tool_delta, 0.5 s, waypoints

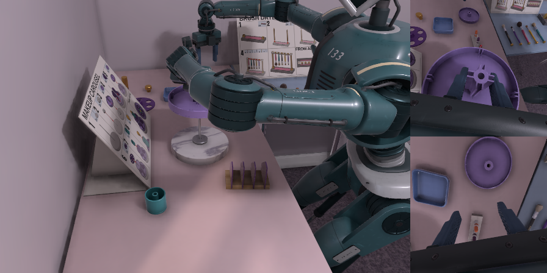R 6 535 1360, 1 100 2, 87 -2 50, 66. L -20 453 954, 19 64 74, 97 0 -25, 38. Base. Camera 1441, 0 56 83, 100 0 0

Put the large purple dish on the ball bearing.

R500500500 L426500561500500500462 B500500500
